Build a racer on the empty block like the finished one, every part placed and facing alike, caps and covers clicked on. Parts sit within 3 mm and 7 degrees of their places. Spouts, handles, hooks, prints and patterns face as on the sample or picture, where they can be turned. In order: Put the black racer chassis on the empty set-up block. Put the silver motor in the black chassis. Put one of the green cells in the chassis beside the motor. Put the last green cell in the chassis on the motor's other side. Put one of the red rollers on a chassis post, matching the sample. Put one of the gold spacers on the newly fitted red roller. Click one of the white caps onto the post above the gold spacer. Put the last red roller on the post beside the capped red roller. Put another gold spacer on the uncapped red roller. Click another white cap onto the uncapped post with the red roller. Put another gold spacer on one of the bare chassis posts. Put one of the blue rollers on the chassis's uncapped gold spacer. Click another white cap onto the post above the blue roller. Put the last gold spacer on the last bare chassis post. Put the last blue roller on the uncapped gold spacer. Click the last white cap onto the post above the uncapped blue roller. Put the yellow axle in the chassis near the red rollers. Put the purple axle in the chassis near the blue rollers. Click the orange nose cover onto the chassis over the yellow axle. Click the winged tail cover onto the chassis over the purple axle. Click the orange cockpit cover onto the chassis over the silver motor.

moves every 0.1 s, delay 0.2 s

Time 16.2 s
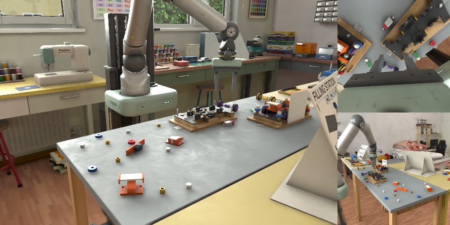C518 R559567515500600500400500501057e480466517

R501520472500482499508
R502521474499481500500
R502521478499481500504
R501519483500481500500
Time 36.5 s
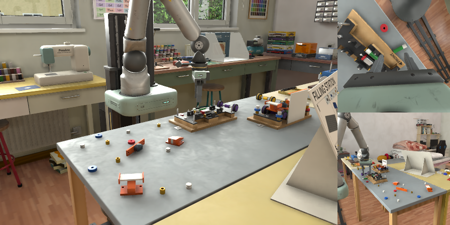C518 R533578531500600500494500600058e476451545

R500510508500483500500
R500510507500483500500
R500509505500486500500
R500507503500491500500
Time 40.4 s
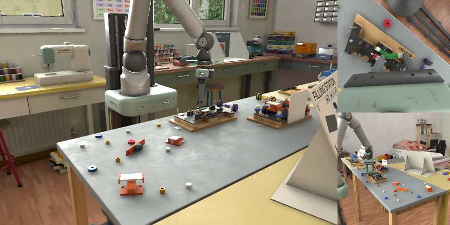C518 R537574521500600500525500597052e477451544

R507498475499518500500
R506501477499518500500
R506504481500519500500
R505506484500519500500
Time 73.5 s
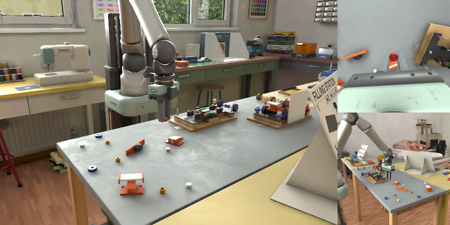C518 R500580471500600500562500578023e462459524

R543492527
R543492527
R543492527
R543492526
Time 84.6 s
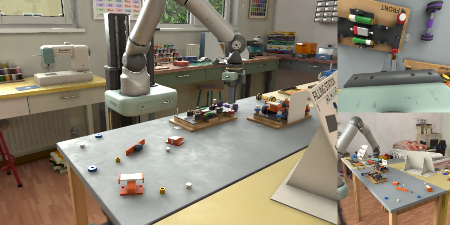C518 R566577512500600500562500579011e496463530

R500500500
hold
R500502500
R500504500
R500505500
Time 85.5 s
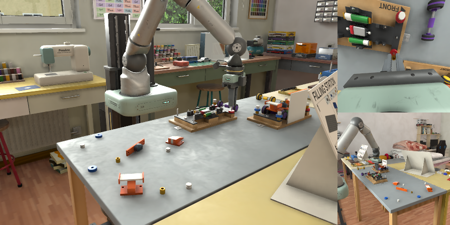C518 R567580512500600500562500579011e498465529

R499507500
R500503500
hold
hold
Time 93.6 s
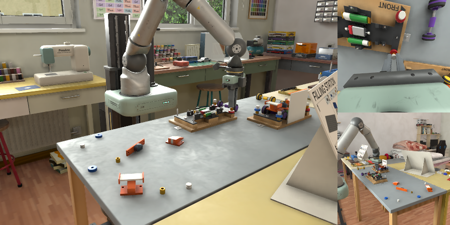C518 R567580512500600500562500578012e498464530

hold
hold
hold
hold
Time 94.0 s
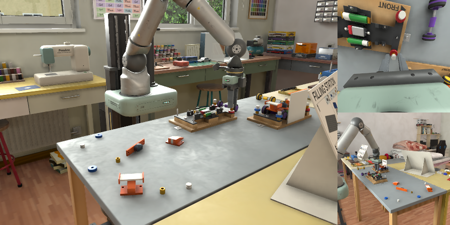C518 R567580512500600500562500578023e498465530

hold
R500493500
R499486500
R499489500
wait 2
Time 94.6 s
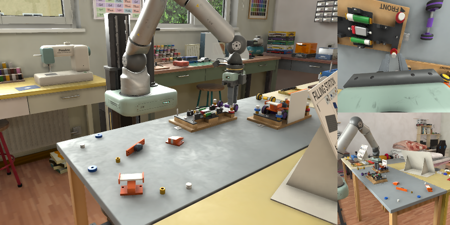C518 R566576512501600500562500578023e496463531

R500499500500500500477
hold
hold
hold
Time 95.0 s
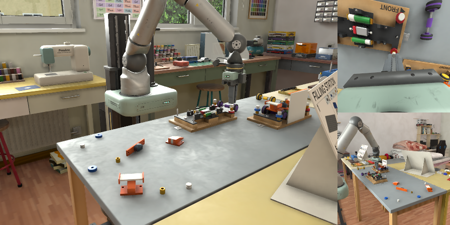C518 R566576512500600500562500578000e496463531

R500501500
R500504500
R500507500
R500508500
R500509500
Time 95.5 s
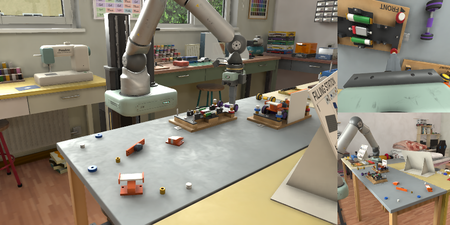C518 R567578512501600500562500578000e497463531

R500514500
R500516500
R500517500501500501500
hold
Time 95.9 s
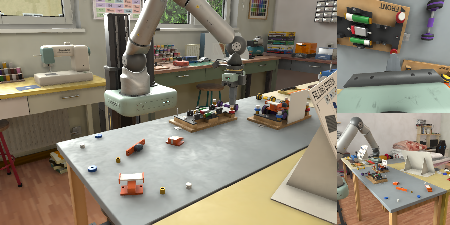C518 R567578512501600499562500578000e497464530

hold
R500508500
R498499498
R490491491
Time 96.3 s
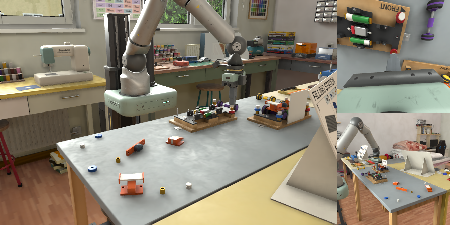C518 R567578512500600500562500578000e498464530

R480485482
R470489473
R464497468500500500510
R462501465500500500509
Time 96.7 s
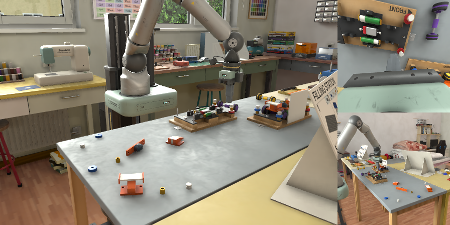C518 R561574507500600500562500578000e493462531

R461503465500500500514e478498489
R461504464
R461504465500500500507
R462504466
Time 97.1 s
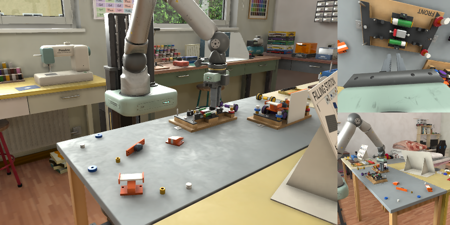C518 R542574489500600500562500578014e481460526

R461504465500500500507
R461504465
R462504465
R462504465
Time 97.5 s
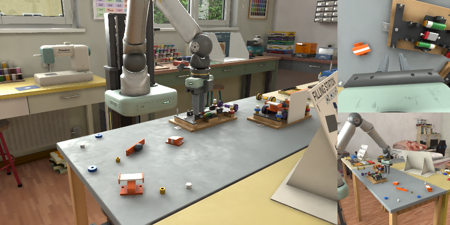C518 R525576474501600501562499579028e473461522

R461504465
R462503465e481509486
R462504465e481510485
R461504465e482511485
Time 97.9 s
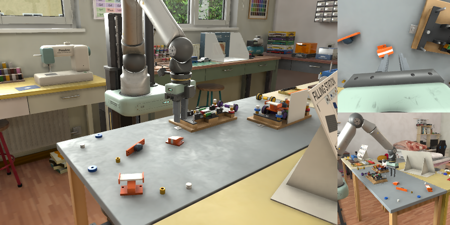C518 R508578458501600501562499578028e465464516

R462504465e482512485
R462504466e482513485
R461504465e483514485
R461504465499501501500e483516485
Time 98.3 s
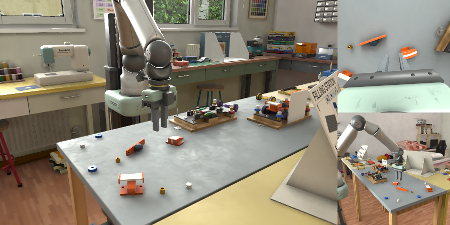C518 R491579443501600501562499579028e457469509

R462504465
R463506466
R465508468
R473510476
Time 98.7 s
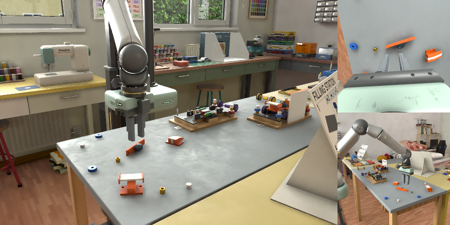C518 R474581428500600500563500578028e450477502

R482511484500500500500
R492507492
hold
hold
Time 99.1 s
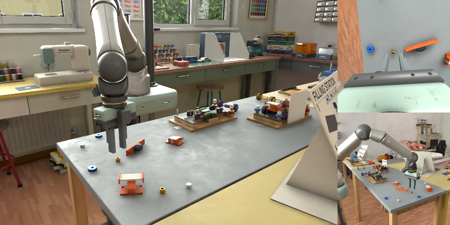C518 R466585420500600501563500578028e447483498

R500500500
hold
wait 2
R501510500
R501520500
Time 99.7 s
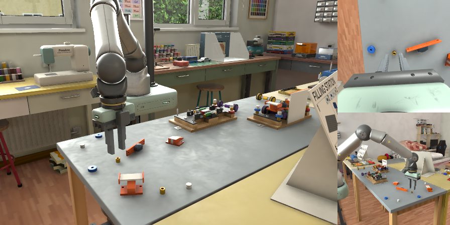C518 R465585420500600500563500578028e447484497

R500521500
R500514500
R500507500
hold
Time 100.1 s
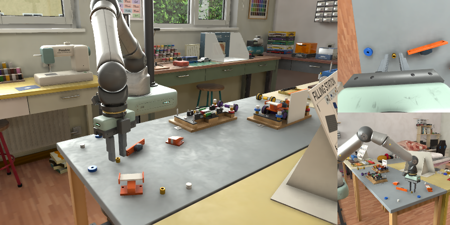C518 R466592420500600500563500578028e447487495

hold
R499500500500500500472
hold
hold
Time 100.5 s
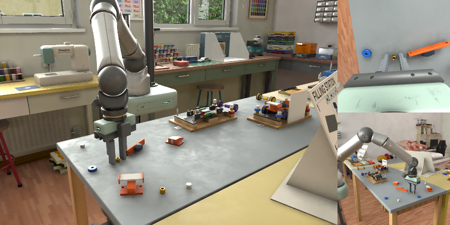C518 R466594420500600500563500578028e447487494

hold
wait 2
R503490503
R508480508
R518476518
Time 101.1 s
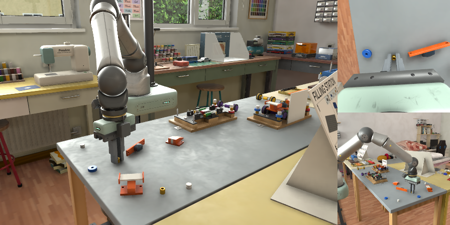C518 R466593420500600500563500578011e447486495

R528479528
R534484535
R536489537
R536492537
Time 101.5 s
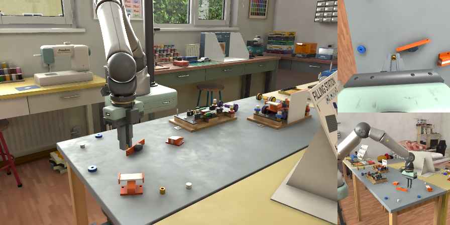C518 R473585427500600500563500578011e450478501

R536493537e512482518
R536494537
R535494537
R536494537
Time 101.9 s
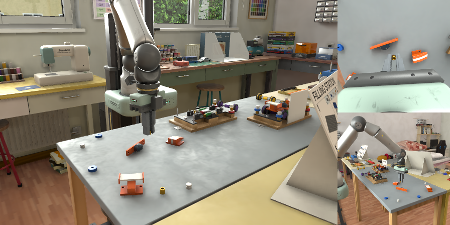C518 R489580444500600500563500578011e457469510

R536493537
R536493538
R536494537
R536496537
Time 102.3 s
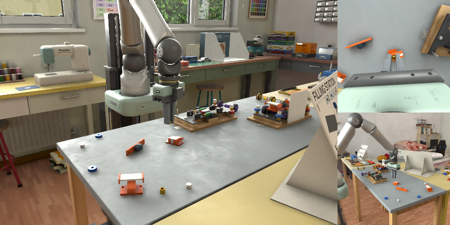C518 R504578460500600500563500578011e464462518

R534498535
R526501527
R518504518
R509503509
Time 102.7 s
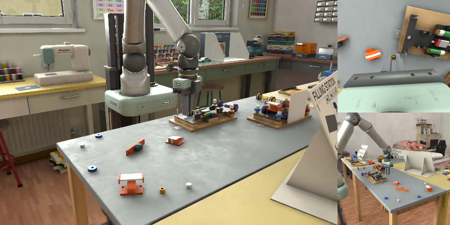C518 R521576478500600500563500578011e472458526

hold
R500500500
R500500500500499500500
hold
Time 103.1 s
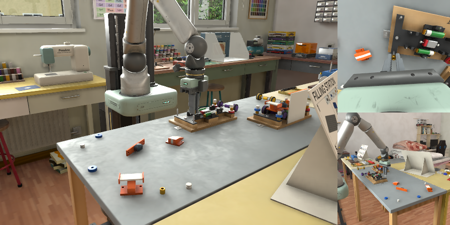C518 R525577481500600500563500578011e474458526

hold
R500502499
R500504499
R500505500
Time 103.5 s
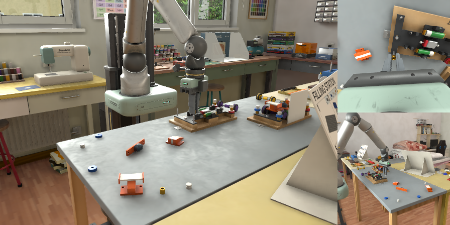C518 R525577481500600500562500579011e474458526

R500506500
R500508500
R500511500
R500512500
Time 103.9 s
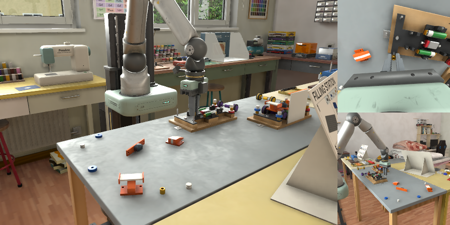C518 R525579481500600500562500579011e474459525

R500512500
R500509500
R500506500e498503495
hold
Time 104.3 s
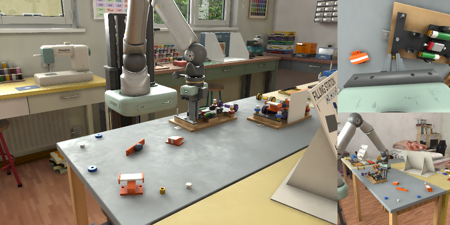C518 R525585481500600500562500579011e476461522

hold
hold
R500500500500500500511
hold
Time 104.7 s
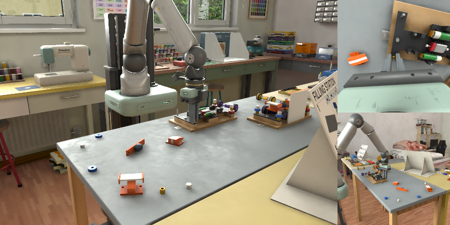C518 R525586481500600500562500579011e475462521

hold
hold
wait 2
R500492500
R498482499
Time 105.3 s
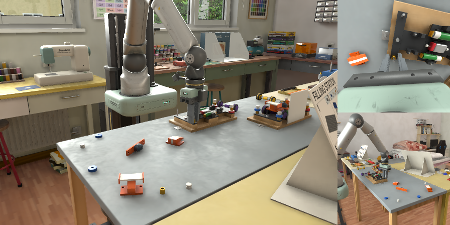C518 R525586481500600500562500579022e475462521

R491475498500501500500
R481475496
R467482494500501500500
R456493492500502500505
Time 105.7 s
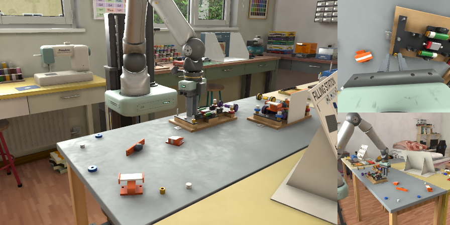C518 R522577481500600500562500578022e473459525

R451501491
R450505491500501500509
R450507490500501500500
R450508491500502500504
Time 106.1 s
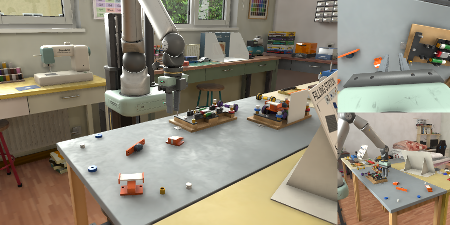C518 R503575477500600500564500577031e465455531

R451508490
R451507491500501501505
R451507491500501501500
R450507491500502500500
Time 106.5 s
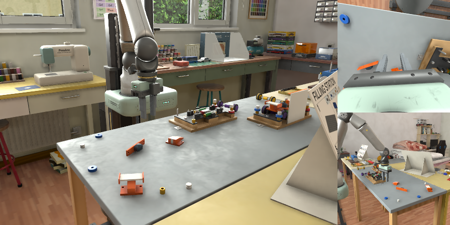C518 R481578473501600500566500575041e457455531

R450507490e476505495
R451508490500501500500
R452509491500501501500
R455509492500501501500
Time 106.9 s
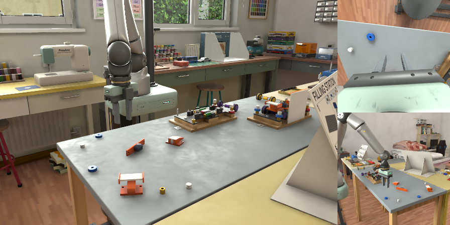C518 R459581469501600500567500574040e448456530

R465510493500501500500
R476509495500501500500
R488505498
hold
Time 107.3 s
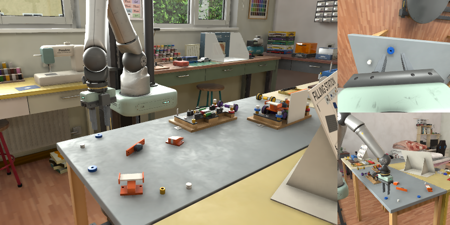C518 R441586465500600500568499573040e438460526

hold
hold
hold
R501510499
R501518499
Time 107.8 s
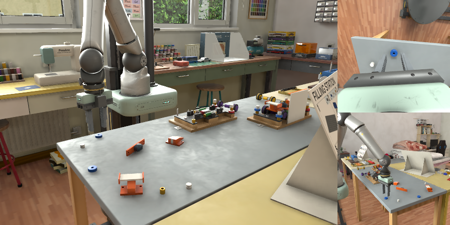C518 R440586465500600500568500573040e438460526

R500518500
R500512501
R500506500
R500502500
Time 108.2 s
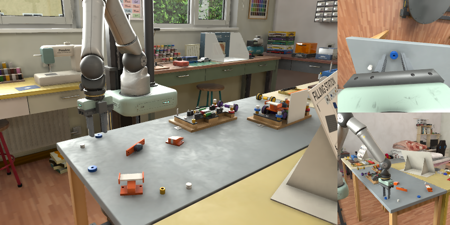C518 R440592465500600500568500573040e437463522

hold
R500500500500500500460
hold
hold
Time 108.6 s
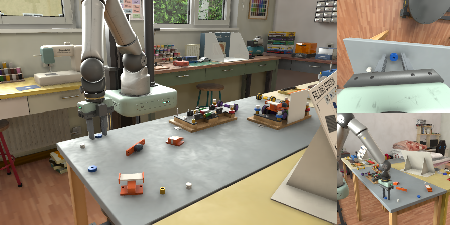C518 R440594465500600500568500573040e437464521

hold
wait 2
R508494502
R518487503
R532485506500499500500
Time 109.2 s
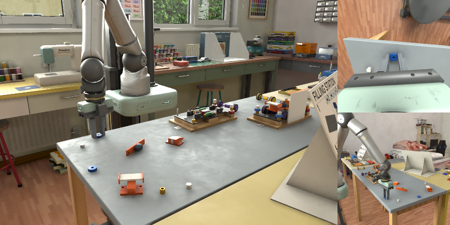C518 R441593465500600500568500573023e437463521

R542487508500498500500
R548489509
R550490509500499500500
R550491510
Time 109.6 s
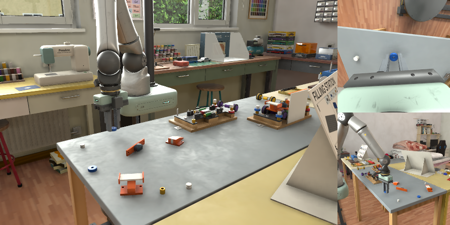C518 R456587468500600500567500574023e444460524

R550490509500498500500
R550490509
R550491509500499499500e516498503
R550491510500499499500e515499502
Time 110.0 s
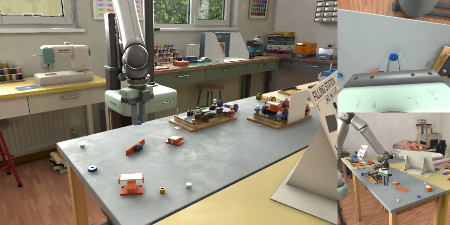C518 R478583472499600500566501575023e454457527

R549490509500498500500
R550490509
R550491509
R549493509501499499500
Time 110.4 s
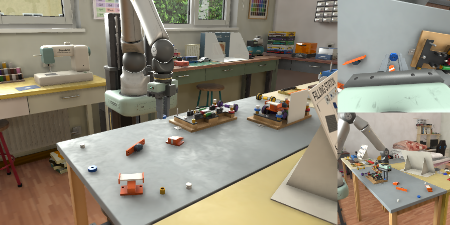C518 R502578477499600500564501577023e464456529

R546495509500498499500
R536499507
R525503505500499500500
R512504502
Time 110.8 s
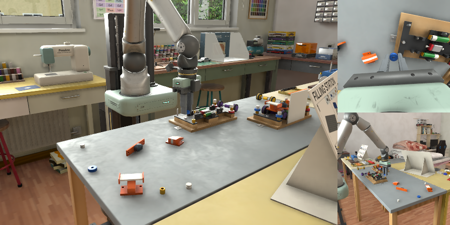C518 R520576480500600500563500578023e471457528

R504501500
hold
hold
R500502500
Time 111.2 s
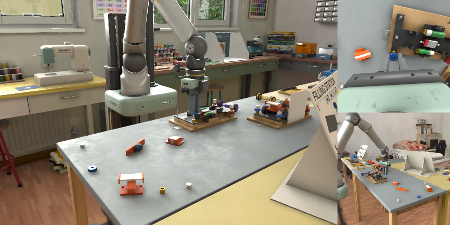C518 R525577481500600500562500578023e474458526

R500504500
R500505500
R500506501
R500508501
R500509500
